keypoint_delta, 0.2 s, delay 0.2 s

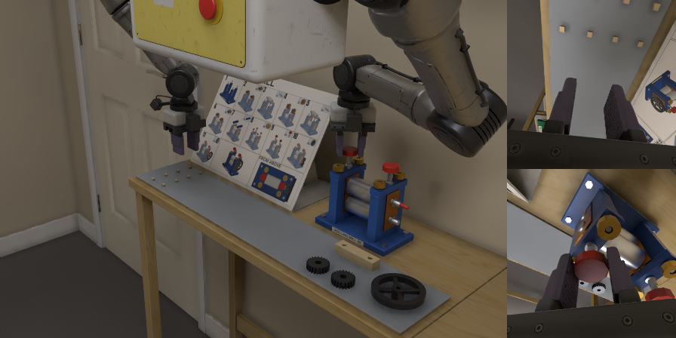R 218 481 1216, 0 100 -1, 100 0 -7, 34. L -170 550 1400, 0 100 0, 75 0 66, 34. Base. Camera 668, 0 40 92, 100 -1 0

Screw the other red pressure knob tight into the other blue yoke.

R501500501528500537474500467 L500500501
